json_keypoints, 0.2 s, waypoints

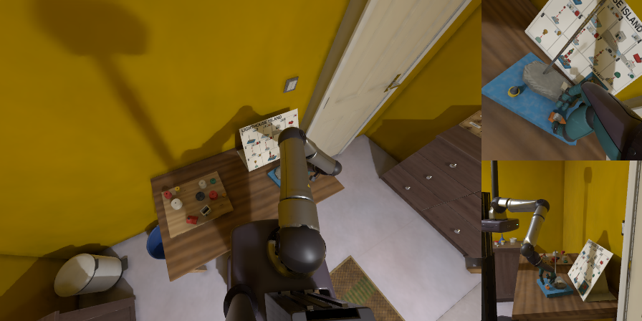R 504 -247 859, 2 0 -100, 82 57 2, 28, tips 15 25 124, 24 68 125, 7 68 125, -10 40 66, -22 39 59. Base. Camera 15 149 1752, 56 -3 -83, -5 -100 0
{"arm": {"points": [501.3, -247.3, 979.4, 484.6, -260.8, 859.0, 523.5, -233.5, 859.9], "thumb": [14.8, 25.4, 124.0], "index": [23.8, 67.6, 125.5], "middle": [6.5, 68.3, 125.0], "ring": [-9.7, 39.9, 65.6], "little": [-21.5, 38.9, 59.2]}, "base": [0.0, 0.0, 0.000]}

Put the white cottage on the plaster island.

{"arm": {"points": [472.7, -202.9, 1003.8, 459.9, -217.4, 883.0, 494.8, -185.0, 884.8], "thumb": [14.9, 25.5, 124.0], "index": [23.9, 68.4, 125.6], "middle": [6.5, 68.8, 125.0], "ring": [-9.8, 40.0, 65.7], "little": [-21.3, 38.9, 59.3]}}
